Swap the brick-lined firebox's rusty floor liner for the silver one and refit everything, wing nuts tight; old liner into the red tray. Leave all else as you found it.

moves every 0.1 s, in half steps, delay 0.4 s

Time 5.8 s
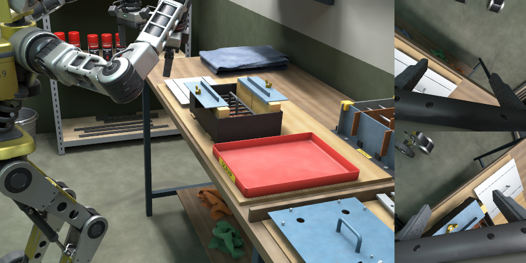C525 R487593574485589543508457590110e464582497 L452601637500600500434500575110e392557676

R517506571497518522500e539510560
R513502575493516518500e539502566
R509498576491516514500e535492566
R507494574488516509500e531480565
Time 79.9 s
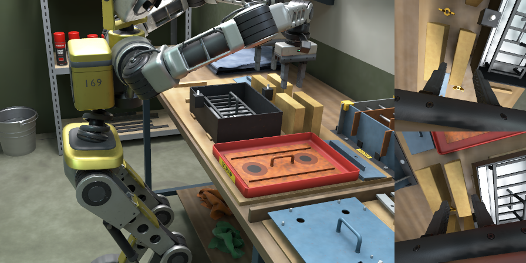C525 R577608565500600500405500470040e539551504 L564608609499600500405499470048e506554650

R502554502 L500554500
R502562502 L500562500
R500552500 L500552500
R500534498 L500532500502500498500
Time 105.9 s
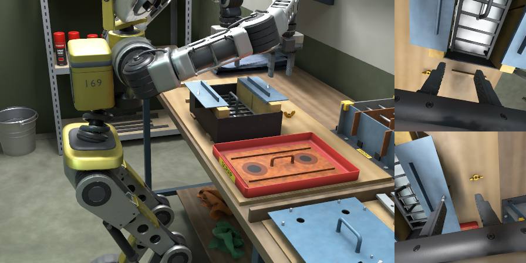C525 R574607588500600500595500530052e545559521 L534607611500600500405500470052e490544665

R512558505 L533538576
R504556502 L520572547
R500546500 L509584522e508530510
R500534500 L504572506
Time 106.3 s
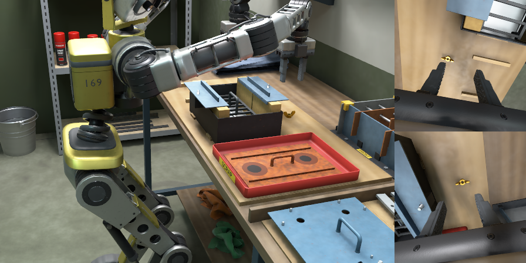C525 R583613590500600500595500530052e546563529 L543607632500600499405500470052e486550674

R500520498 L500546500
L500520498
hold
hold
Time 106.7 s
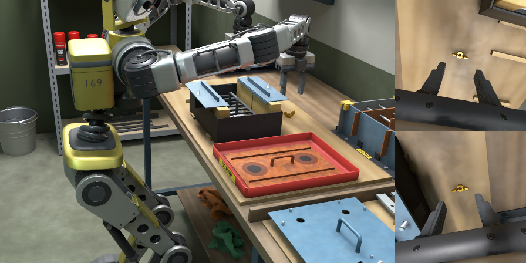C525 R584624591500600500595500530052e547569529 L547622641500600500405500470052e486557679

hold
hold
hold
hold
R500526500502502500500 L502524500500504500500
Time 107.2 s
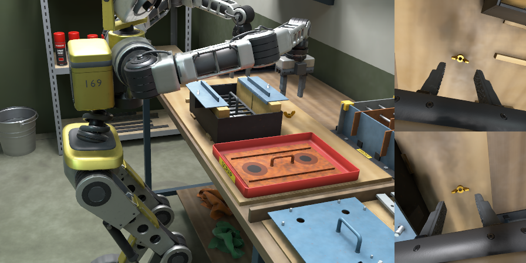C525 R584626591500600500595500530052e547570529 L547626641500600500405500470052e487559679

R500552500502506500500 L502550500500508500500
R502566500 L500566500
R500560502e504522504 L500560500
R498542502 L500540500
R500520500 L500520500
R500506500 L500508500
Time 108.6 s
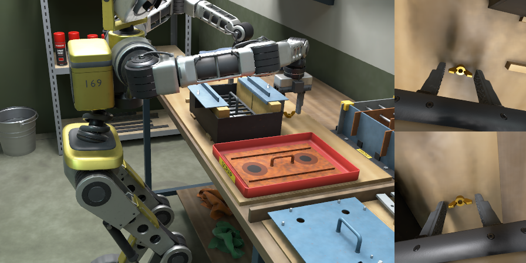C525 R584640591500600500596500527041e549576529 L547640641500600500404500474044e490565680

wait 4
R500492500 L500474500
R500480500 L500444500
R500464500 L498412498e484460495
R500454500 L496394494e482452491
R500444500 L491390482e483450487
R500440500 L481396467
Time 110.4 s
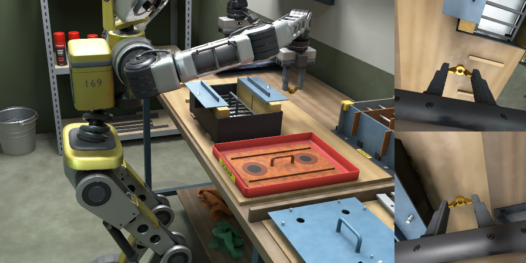C525 R584616591500600501596500527041e546564529 L537602622500600500407500463041e485544670

R451474484500532500500 L446500398498466500500e509462430
R449484484500538502500 L448500400498468500500e507464424
R451494484500538502500 L448500400500470502500
R453500486500534502500 L448498402500474502500
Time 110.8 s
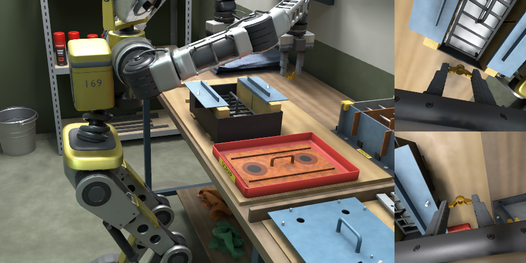C525 R579605589500600501597499523041e544559525 L526602600500600500418501443041e487536658

R464500488500524500500 L456500416498480500500
R476500493500514500500 L469500439498488500500
R488500497 L483500467
L494500490500498500500
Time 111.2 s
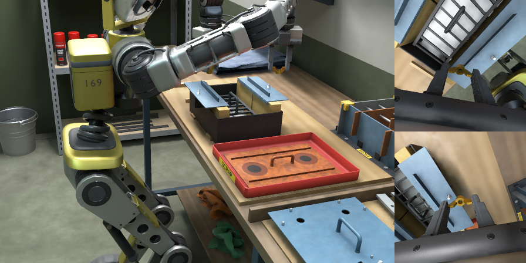C525 R570602586500600501600500500041e543555519 L516602581500600500431500428041e488530645

hold
R500500500
hold
hold
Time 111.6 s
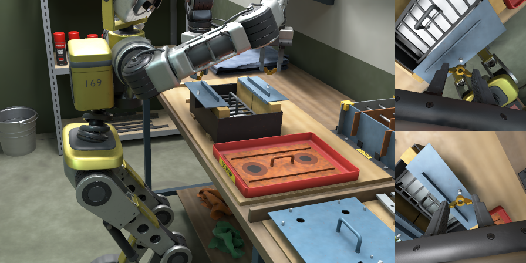C525 R564602584500600500599500487041e542554516 L509602567500600500439500421041e488527634

R500518502500502500500 L502518500
R500534502 L502534500
R500540500498502500500 L502540500
R500536500 L502536500
R498528500 L500528500
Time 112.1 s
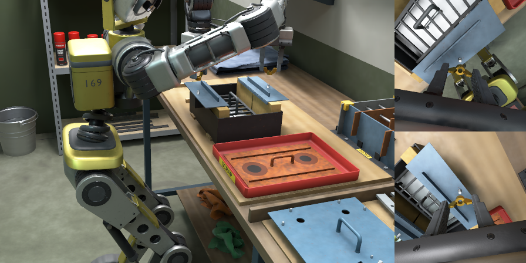C525 R564602584500600501599500487041e542554516 L509602567500600500439500421041e488527634

R500520500500506500500 L500520500500508500500
R500510500500542500500e496490500 L500510500500544500500e514514505
R500504500500582500500 L502504500500582500500e525526515
R500504500500604500500 L502504500500604500500
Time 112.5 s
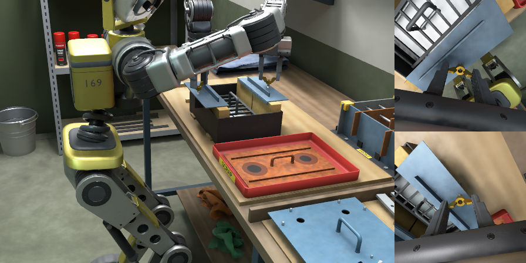C525 R564610585500600500599500486041e544557515 L509610567500600500439500421041e491529632

R500504500500602500500 L502502500500602500500
R500498500500564500500 L502498500500564500500
R500494500500524500500 L502492500500524500500
R500492500
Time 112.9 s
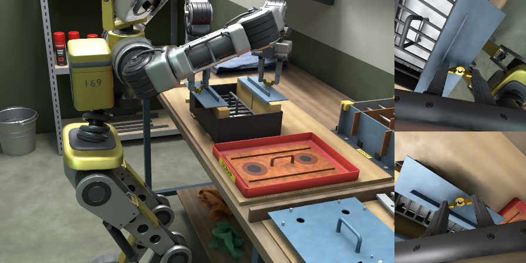C525 R564611584500600500586500449041e543556516 L509611567500600500413500450041e494532633

hold
hold
R500492500500500500512 L502492500500502500512
hold
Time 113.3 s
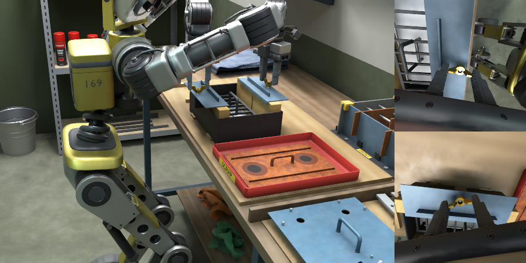C525 R564611584500600500561500421041e542554516 L509611567500600500401500487041e498537636

hold
hold
R490504494 L497500514
R471504479 L494502536
R473502469 L484502537
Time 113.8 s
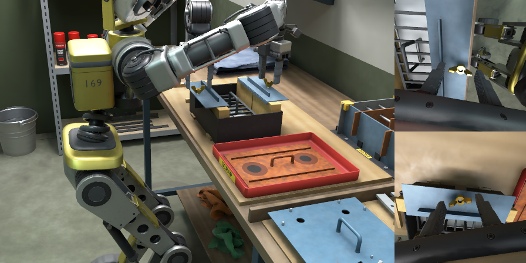C525 R564610584500600500561500421053e542553516 L509610567500600500401500488053e498537636

R500500466 L471502517e483488517
R515500475 L472500501
R511500486 L484500497
hold
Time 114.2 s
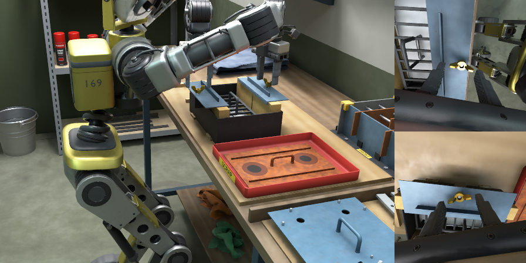C525 R561611583500600500561500421053e542553513 L509610571500600500401500488053e498537639

L500500500
hold
R507502514500496500500 L509500486500494500500
R522502541500488500500 L524500461500486500500
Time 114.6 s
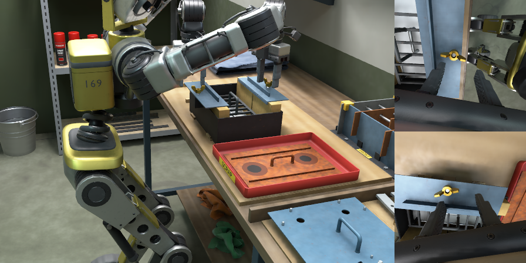C525 R562611577500600500561500421053e541553508 L504611573500600500401500488053e495535641

R538500546500482500500 L520500445500480500500
R555500528500478498500 L499500438498480500500
R558500497500478498500 L470500451498480500500
R547500468500480500500 L449500472500478500500
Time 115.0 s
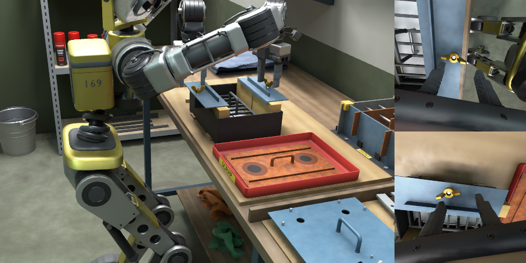C525 R564611581500600499564500423052e542554513 L506611569500600501401500483052e496535637

R524500453502480500500e500500462 L448500502500478500500
R494500448500478498500 L457502530500480500500
R466500462500478498500 L482500547500480500500
R448500488500480500500 L512500553500478502500
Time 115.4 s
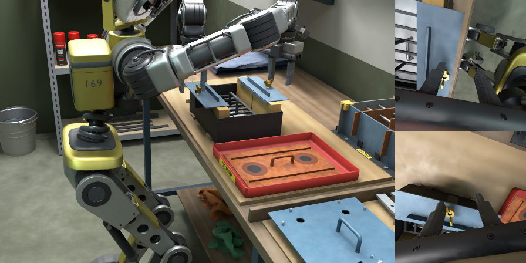C525 R574611582500600500575500434053e544557517 L502611559500600500405500468053e495533628

R449500518500478502500 L540500536500478500500
R464500544498478502500 L558502513500478500500
R487500559498478502500 L557500482502478500500e511506474
R517502561500478500500 L544500456502478500500e510502448
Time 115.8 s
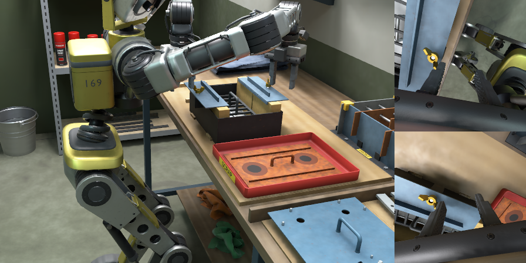C525 R571611575501600500583499445052e543556509 L497611566500600500410500456052e492530632

R540502544502480500500 L517500441500480498500e503498438
R555500516502480500500 L486502443500480498500e494492444
R553500486500480500500 L462500460498480500500e484486461
R540500462500480498500 L449500484498480500500
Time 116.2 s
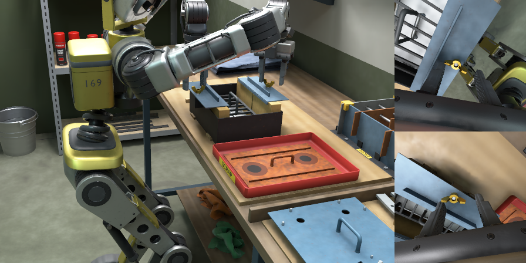C525 R567611585500600499592499461053e544556517 L508611565499600500420500440053e494532631

R512500450500480498500 L451500514500478500500
R480500453500478500500 L468500541500478500500
R457500472500478500500 L496500552500478502500
R444500502500478500500 L528500549500478500500
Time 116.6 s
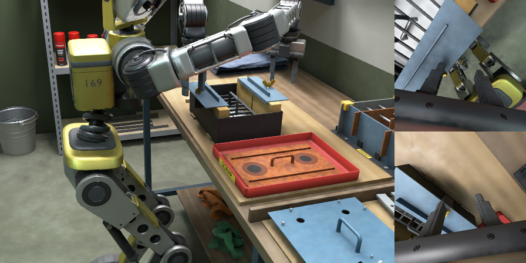C525 R576611585500600500596500473053e545559521 L504611557500600500429500430053e492530623

R451500530500478500500 L551502528500478500500
R468500555500478502500 L562502503500480500500
R497502562500480502500 L553500472502480500500
R528502555500480502500 L536500450502480500500
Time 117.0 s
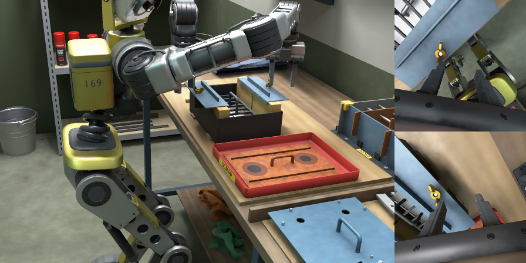C525 R571611578501600500599499489052e544559511 L500611564500600499441499419052e487526628

R547500532500480500500 L505500442500478500500
R554500504500478498500 L476500449498478500500
R547500476500478498500 L457500470498480498500
R526500453500480500500 L448502500500480500500
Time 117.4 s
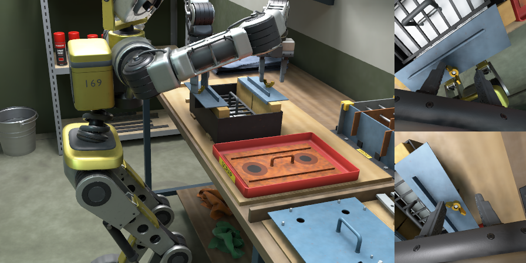C525 R568611590500600500600500506053e545559522 L511611561500600500456500410053e491529624

R494500450500480500500e498492446 L459500528500478500500
R466500458500478498500 L480500549500478500500
R449500484500478500500 L512500555500478500500
R443500512498478502500 L538500546500478502500
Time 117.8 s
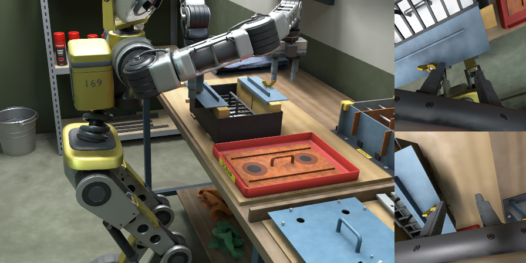C525 R577611587500600500598500522053e546562522 L505611555500600500470500405053e487526618

R454500540498478500500 L555500522502480502500e510506504
R475500559500480500500 L562500493502480500500
R505502560500480502500 L550500464500478498500
R534502546500480502500 L524502445500478500500
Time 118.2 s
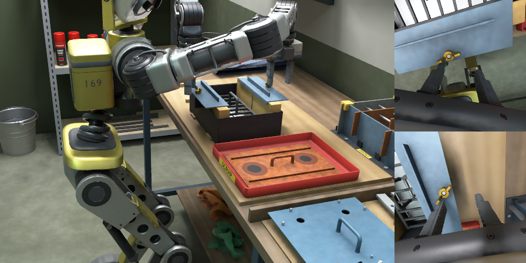C525 R568611582500600500593500537052e545560514 L505611564500600499486499401052e484524626

R549502520500478500500 L494502446500480500500
R552500490502478498500 L468500459500480500500
R538500466502480498500 L453500484500480498500e484490497
R512500448500480498500 L449500514498478500500e485486523
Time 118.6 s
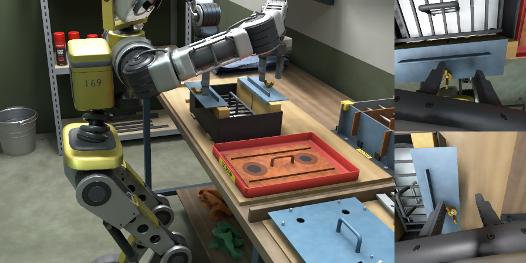C525 R567612593500600499587501549053e545560523 L515611561500600500500500400053e487526621

R482500451500478500500 L466500541498478502500
R453500466500478500500 L494500556500478500500
R451500476498484500500 L502500554502484500500
R467500479498492500500 L494500542
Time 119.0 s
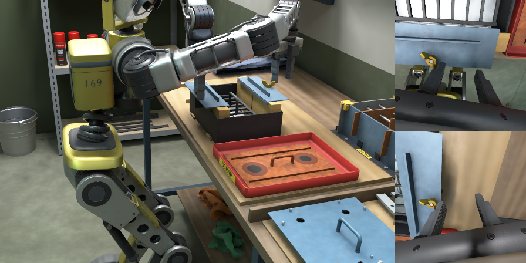C525 R575612590500600500579500562052e546563526 L508612554500600500515500401052e485525614

R478500489500498502495 L501500526500498500495
R479500511 L521500513
R481500521 L528500505
R489500514 L516500503
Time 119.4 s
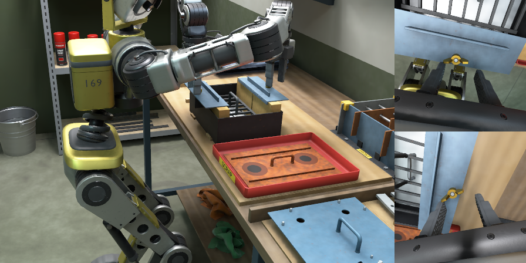C525 R568612583501600500569499572052e546562515 L506612565500600500528500404053e481522622

R496500504500500500500 L504500500
hold
hold
hold
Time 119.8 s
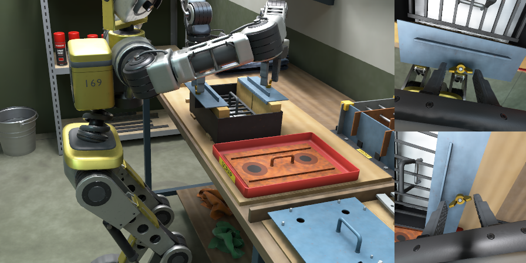C525 R564612584500600500569500572047e546561515 L509612568500600499528499404047e482523626

hold
R502502500500482500500 L500502498502480502500
R502502498500466500460 L498504498502464502460
R502502498500474500460 L500504498502474500460
R502502498500490500460 L500502500500490500490
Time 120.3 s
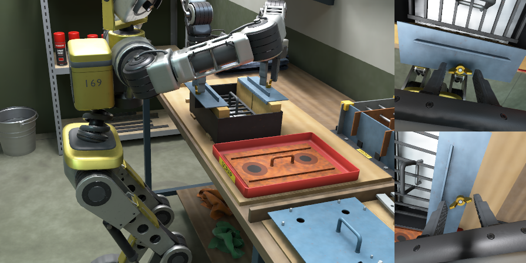C525 R564612585500600500569500572047e546561515 L509612567500600500528499404047e482523625

L500502500500498500490
R500502500500506500500 L500502500500506500490
R500502500500538500500e496488500 L500502500500538500500
R502502498500574500500 L500502500500574500500
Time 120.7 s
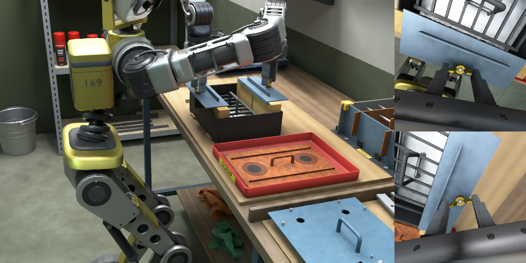C525 R564612585500600500557500582041e546562515 L509612567500600501544501410040e481522623

R502502498500592500500 L500502500500592502500
R502502498498594500500 L500502500500596502500
R502502498498594500500 L500502500500596502500
R502502498500596500500 L500502498498596500500
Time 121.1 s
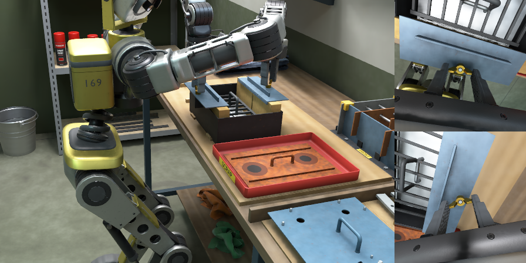C525 R564612585500600501570500571040e546561515 L509612567500600501528501404040e482522624

R500502498500596500500e492480502 L500502498498596502500e531532521
R500502500500594500500 L500502498498596502500
R500502500500594500500 L500502498498596502500
R500502500500588500500 L500502498498588502500
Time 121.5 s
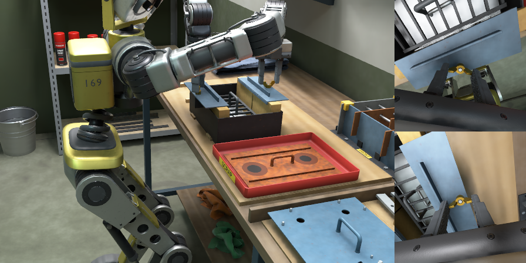C525 R564612584500600500599500511040e545559515 L509612567500600501460501408040e490528630

R500502500500558500500 L500502498498558502500
hold
hold
hold
